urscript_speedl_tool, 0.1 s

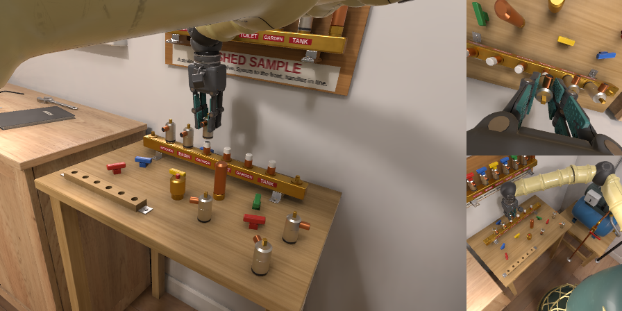R -46 224 717, 6 99 10, -88 1 47, 26. Camera 1131, 4 40 91, 100 -9 0

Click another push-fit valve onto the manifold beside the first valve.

speedl(in_tool([0.001, -0.002, 0.028, 0.00, 0.00, 0.00]), a=5)
rq_move(212)
